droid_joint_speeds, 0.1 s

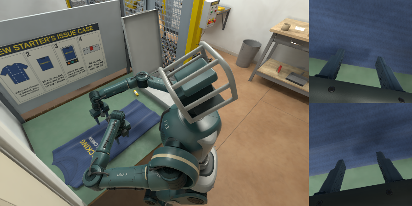R joints 88 12 -97 58 -88 83 -107, 576 -78 57, -1 -1 -100, 45 89 -1, 60. L joints 72 18 -81 105 75 -97 56, 388 12 57, 0 0 -100, -46 -89 0, 60. Torso joints 345. Base. Camera 51 479 907, 20 -68 -70, -95 -31 2

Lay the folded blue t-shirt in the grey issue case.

[-0.09, -0.02, -0.03, -0.03, -0.04, -0.08, 0.00, 0.46, -0.08, 0.00, -0.07, 0.00, -0.10, 0.07, 0.01, 0.45, 0.000, 0.000, 0.000, 0.00]
